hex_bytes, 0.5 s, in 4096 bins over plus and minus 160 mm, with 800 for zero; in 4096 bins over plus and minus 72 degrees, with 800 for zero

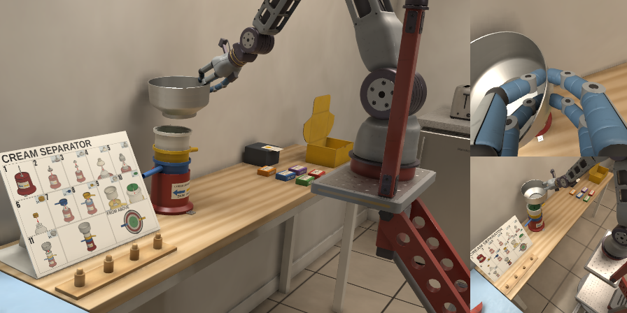R -75 232 1795, -58 62 53, 74 12 66, 0, tips 18 -9 146, 18 3 145, -18 6 145, -18 -7 145. Base. Camera 624, 2 25 97, 100 -8 0

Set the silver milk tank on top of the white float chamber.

6EA73F8828268007FAFFF8048077F48008008008008008008007FA80D800800800
